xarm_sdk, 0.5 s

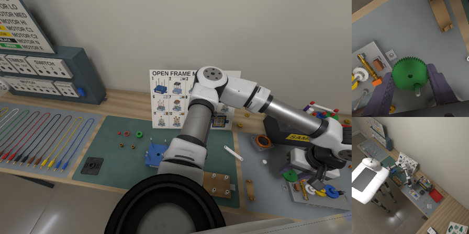R 343 -441 127, 0 1 -100, 54 84 1, 47. Base. Head -9 52. Camera 244 -12 665, 61 -9 -79, -15 -99 0
arm.set_servo_cartesian([343.3, -441.4, 127.4, 179.7, -0.3, 147.2])
arm.set_gripper_position(362)
base.move(0.0, 0.0, 0.0)
head.move(-8.6, 52.1)

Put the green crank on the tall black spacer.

arm.set_servo_cartesian([287.2, -581.0, 113.3, 180.1, -0.2, 117.1])
arm.set_gripper_position(285)
